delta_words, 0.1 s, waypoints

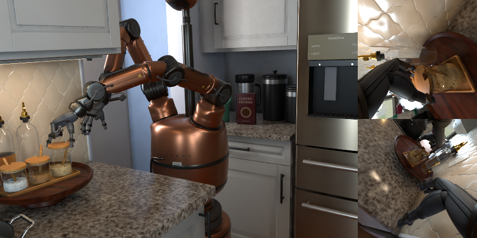R -352 314 1407, 0 100 0, -57 0 -82, 81, tips 13 -10 103, 18 89 104, 3 90 105, -11 90 102. L -417 300 1153, -8 86 -50, 99 1 -14, 49, tips 13 3 105, 13 -79 105, 5 -38 53, -8 -36 47. Camera 1382, -1 20 98, 100 5 0

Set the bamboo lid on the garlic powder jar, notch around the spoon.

R right 0 L left 2 down 10 near 2 tipaway 0 close 15t500479501i501521500m500500500r500501501
